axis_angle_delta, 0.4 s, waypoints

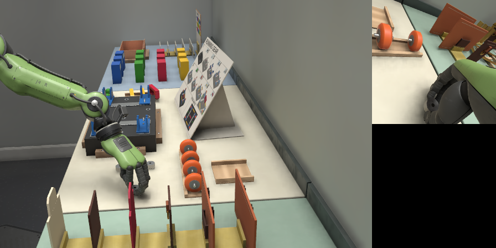R 461 -594 19, 1 -1 -100, 37 -93 1, 19, tips 15 30 124, 23 64 125, 6 64 125, -10 41 58. Base. Camera 213 -1455 566, 38 84 -39, 90 -43 -3

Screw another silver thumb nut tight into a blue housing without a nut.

position: -1.9 -0.5 3.9; rotation: -0.92 -0.02 0.39 5.5; gripper: 0.5; thumb: 0.0 0.8 -0.2; index: -0.1 -0.4 -0.1; middle: 0.0 -0.3 -0.1; ring: 0.0 0.1 -0.2
base: 0.0 0.0 0.0
